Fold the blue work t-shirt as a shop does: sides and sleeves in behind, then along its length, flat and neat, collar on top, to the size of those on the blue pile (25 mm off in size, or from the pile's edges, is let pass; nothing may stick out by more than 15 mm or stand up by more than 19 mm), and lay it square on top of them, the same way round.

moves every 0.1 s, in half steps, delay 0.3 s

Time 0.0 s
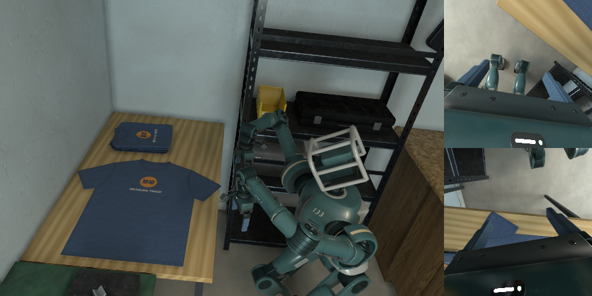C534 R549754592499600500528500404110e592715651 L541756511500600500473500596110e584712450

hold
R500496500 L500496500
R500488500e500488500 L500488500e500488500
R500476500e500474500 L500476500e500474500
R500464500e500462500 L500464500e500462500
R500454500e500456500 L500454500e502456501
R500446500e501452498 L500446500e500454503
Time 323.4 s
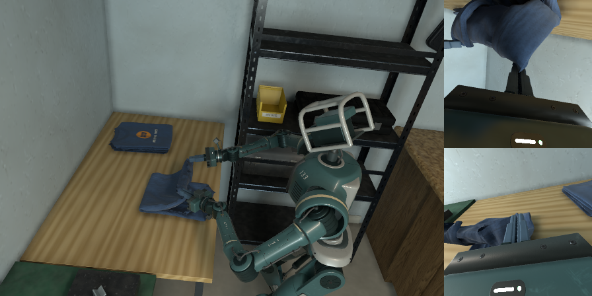C534 R485764619402514489489500599002e607747656 L482766560425513565435500424004e543752452

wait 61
R500500500500502503500
R500500500500504503500 L501502498503498503500
R503504500499508504500 L503504500503498505500
R503502500500510506500 L504506498505496507500
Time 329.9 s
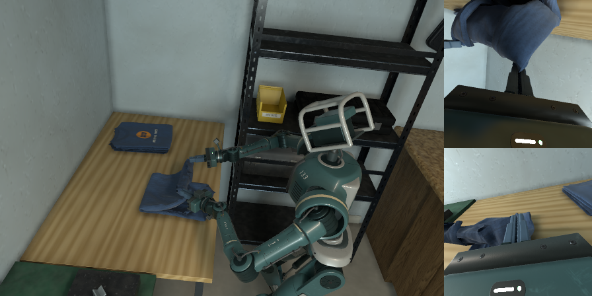C534 R484764620401513490490500600002e607748656 L482766560425513565435500424004e543752452

R504508498501512508500 L504508498508494509500
R504508501499514510500 L506512500509492511500
R507512501501516511500 L506514500509492511500
R507512501501516511500 L508516497508490512500
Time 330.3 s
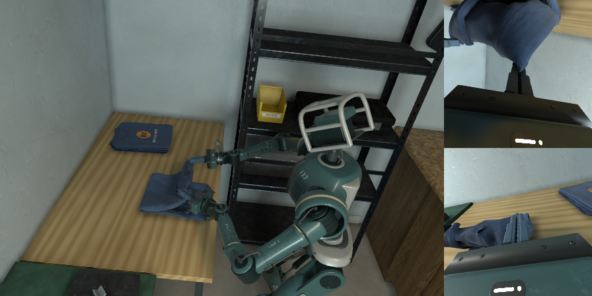C534 R485766619400509497497500600002e608753653 L483768560422506562438500422004e546757453

R508516499501514511500 L510518498508488512500
R508520499501514511500 L510520498508488512500
R510522501501512511500 L510522498507486511500
R510524501502510513500 L511524496507484511500
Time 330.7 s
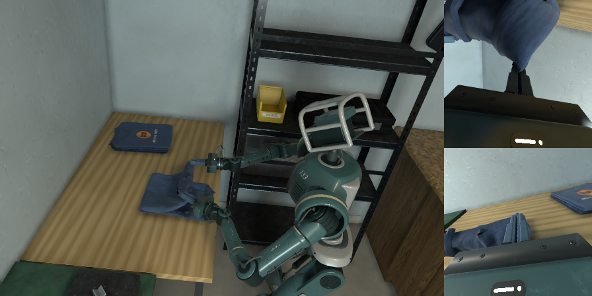C534 R486768620400502507507500600002e610761648 L485771559418497557443500418004e551765457

R511526499502506513500 L513526498506484508500
R511528499501506511500 L513528498505484507500
R513530500502504510500 L511528496503484505500
R513530500502504510500 L510528498502484507500
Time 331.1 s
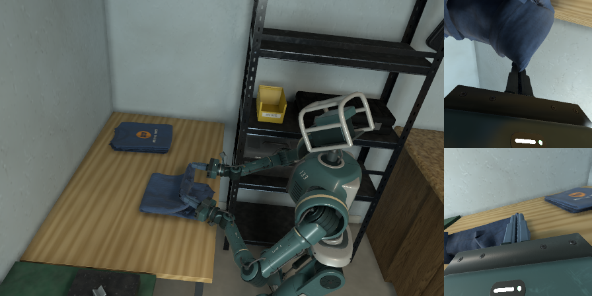C534 R489773620401493514514500599002e612769642 L487776559413488547452500412004e557772462

R510526501502502507500 L508526499502484504500
R507522501500502506500 L507524498500486503500
R507518501 L505516497502490501500
R506514500500500503500 L504512498502494501500
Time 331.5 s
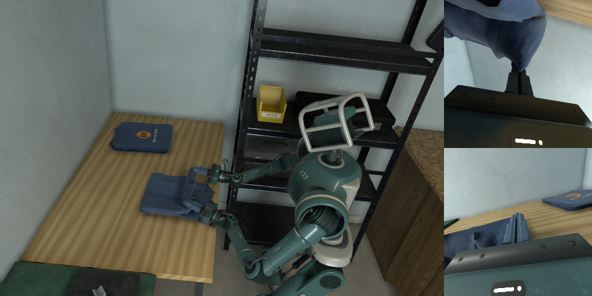C534 R491780620402486517517500599002e614773638 L489782559408484536464500407004e561776468

L503506500500496500500
hold
hold
hold
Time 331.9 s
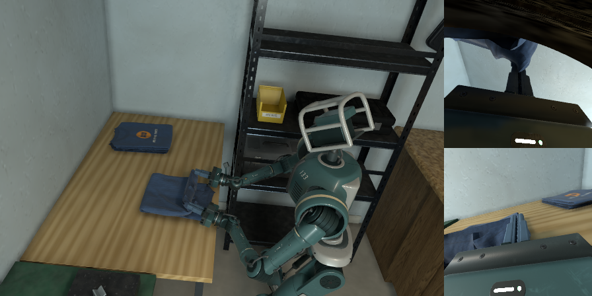C534 R492782620403484517517500599002e615774637 L490784558407483532468500405004e562778470

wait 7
R504502501 L503502500
R508504499
R511504499 L506502500
R510504498 L504502498
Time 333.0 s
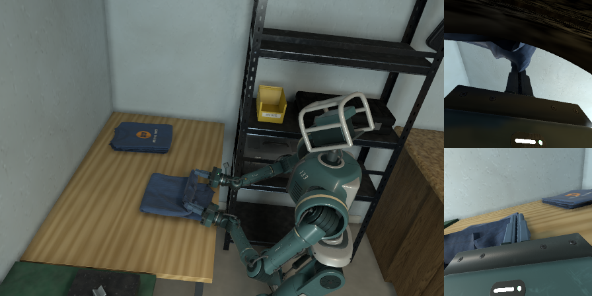C534 R492782620403485517517500599002e615774637 L490784558407483532468500405004e562778470

R506502500 L503502500
R503500500500500500526 L500500500500500500524
L500500500
hold
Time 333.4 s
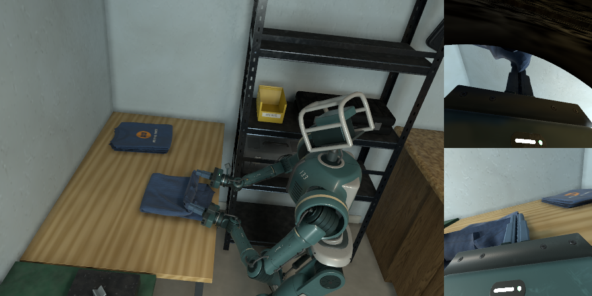C534 R494783620403485517517500599002e616774637 L491785558407483532468500405004e563778470

hold
hold
hold
hold
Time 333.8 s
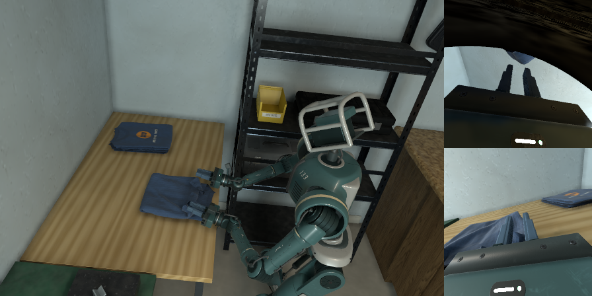C534 R494783620403485516517500599028e616774638 L491785558407483532468500405028e563778470

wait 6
R497498500500500497500 L499498502500500497500
R496496499499500492503 L499496502498498493503
R494492500499500486500 L497492503495498488500
R493492499496500480503 L495492503494498482503
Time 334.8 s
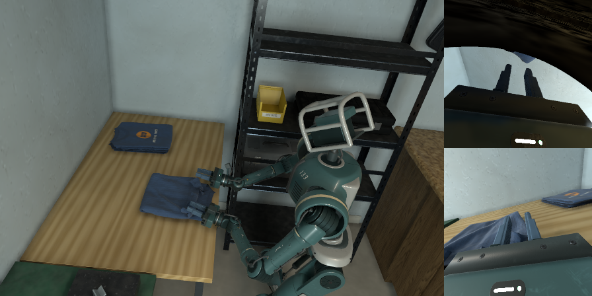C534 R494783620402486517517500599028e616774638 L490785558406484532468500405028e563778470

R489490498494500476500 L492490503493498478500
R488490495495500472504 L490490505492496475503
R488492495496498470500 L489490507492496472500
R487494494495498469500 L489492507491496471503
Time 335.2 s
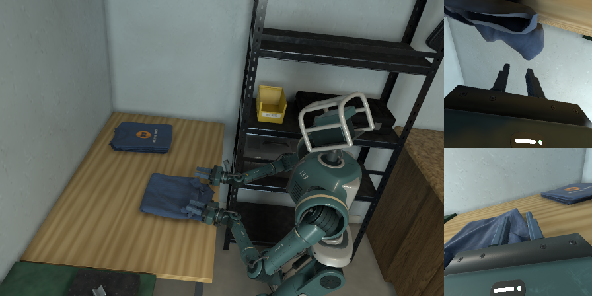C534 R492781619401501517517501599037e615771640 L489783559405499531469500405037e562778470

R485496495495498466500 L489494507491494471500
R485500493495498466505 L488498508491494471503
R484504494495498466500 L487500510492494469500
R485504493493498468503 L485502508492494469503
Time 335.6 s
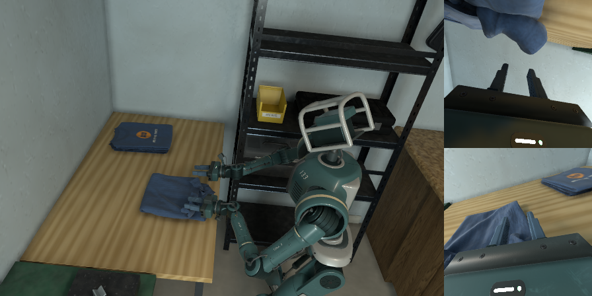C534 R490779618403520515515500599037e609763646 L487781560405517527473500404040e559776473

R482504493495498466500 L485502508493494468500
R484504491495498466500 L484502510493494468500
R482504490495496466500 L484502513493494468500
R482506490493496468504 L484504510492492469504
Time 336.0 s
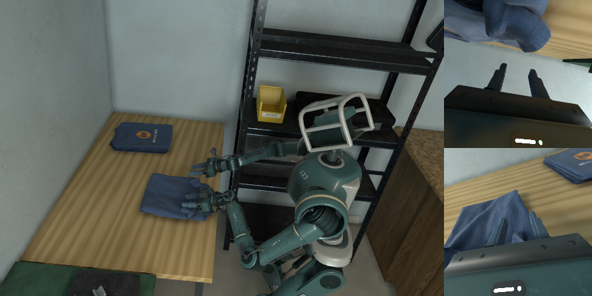C534 R486780617411543513514500599045e600755649 L484781562411539521477500403046e555773480

R484504488493498468500 L484502510494492471500
R485504490496498468500 L487502510495494469500
R484506488496496468500 L487504510495494469500
R484508488496496468500 L487506510495492469500
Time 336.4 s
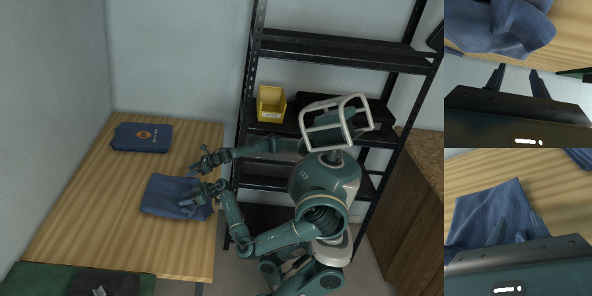C534 R482780615423563509512500599049e590749647 L480782564421559514482500402050e551767489

R486510488496498468500 L487508510496492470500
R486512488496498468500 L487512510496492470500
R486516488496496468500 L487518510496492470500
R486520488498496469500 L488522508498492472500
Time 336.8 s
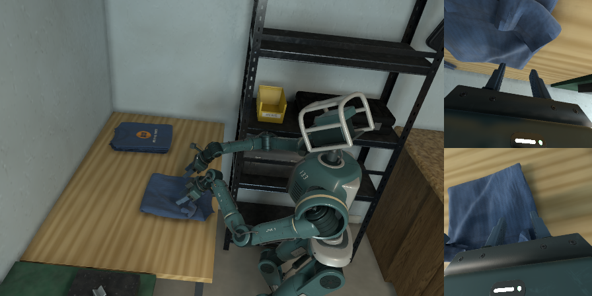C534 R479782612440580506509500600049e580744641 L477783566435576509487500401050e547760498

R489526488498498469500 L491528508498494472500
R493530489498500472500 L493532505498496475500
R497536492498500477500 L497536503500498479500
R501538496499500483500 L503540500499498483500
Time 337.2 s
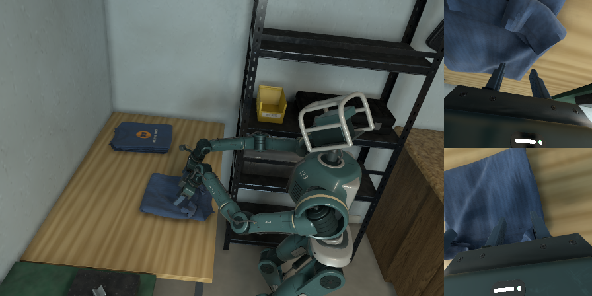C534 R476787609462593503507500600049e570741632 L474789568455589503493500400050e545751507

R501532498499500489500 L503534500499500489500
R501524498499500492500 L501524498498500493500
R501514498 L500512500500500497500
R500504500
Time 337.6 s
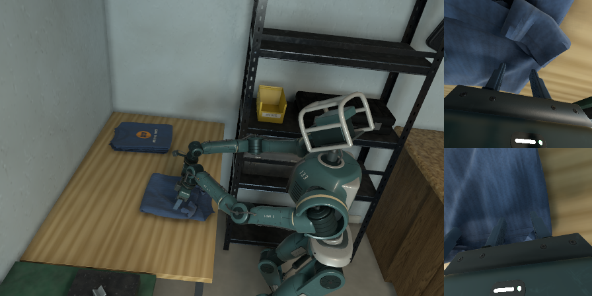C534 R476794608473596502507500600049e565740624 L474795568465593502494500400050e545746512

hold
hold
hold
R498504499 L500504500
R500508497500500500497 L500508500
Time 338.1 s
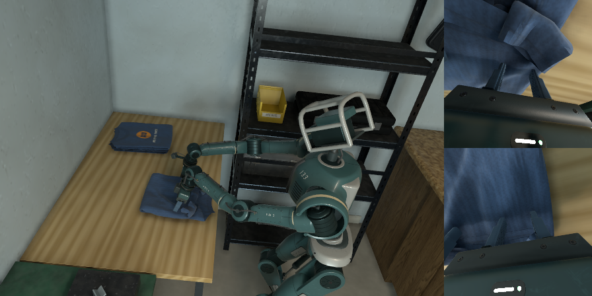C534 R476795608474597502507500600049e564740623 L474797568466594502494500400050e545745513

R503512497 L502512501500500497500
R504514498500500497500 L504514501
R508516497 L508514499500500497500
R514514493500500497500 L514514499500500497500
R521512497500500494500 L520510498500500494500
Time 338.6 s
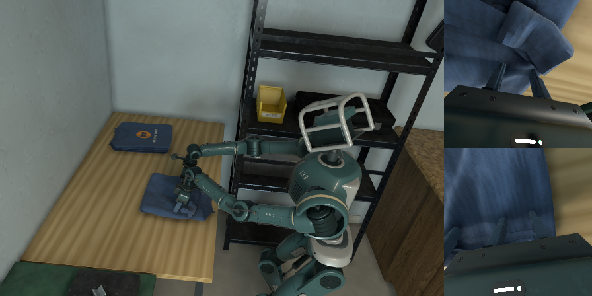C534 R476798608475597502507500600046e564741622 L475799568467594502494500400050e546745514

R525506498500500494500 L525506498500500494500
R527504499500500494500 L525502498500500494500
R527502499500500494500 L527502499500500494500
R527500497500500494500 L528500501500500494500
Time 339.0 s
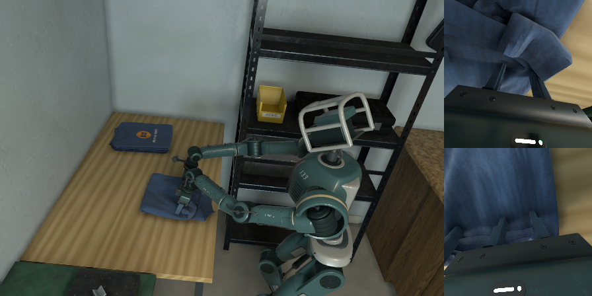C534 R479800607478597501507500600046e566743623 L478801568469595502494500400050e546749512

R528500498500500494500 L527500499500500494500
R528500498500500494500 L527500499500500494500
R527500499500500494500 L527502499500500494500
R525500498500500494500 L527502499500500494500
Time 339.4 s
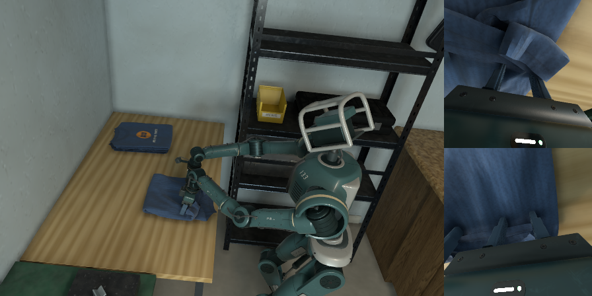C534 R486800607482598501507500600046e568744627 L484801568473596502494500400050e548752510

R527500499500500494500 L525500498500500494500
R527500499 L524500500500500494500
R525500498500500497500 L524500500500500494500
R521500500500500497500 L520500501
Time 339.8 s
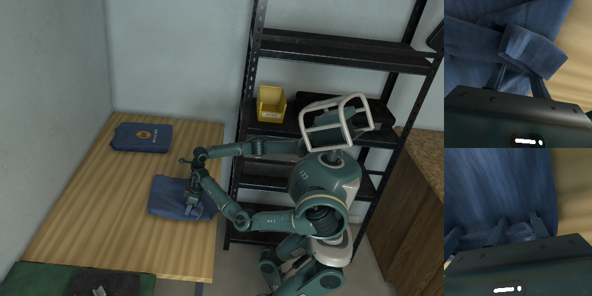C534 R491800606485599501507500600046e571745630 L489801568477597502494500400050e549756509

R518500500500500497500 L517500502500500497500
R513500500 L513502500500500497500
R510500501 L508500499500500497500
R506500500498500499500 L504500498
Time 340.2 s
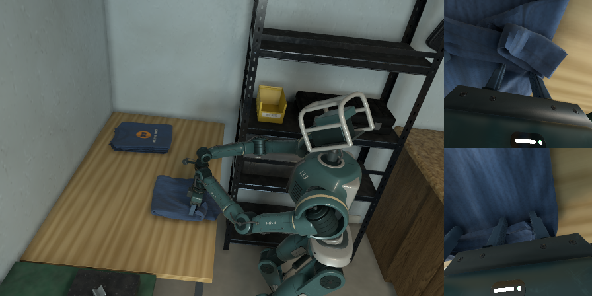C534 R496800606487599501507500600046e574746633 L494801568480598502494500400050e550758508

hold
hold
hold
hold
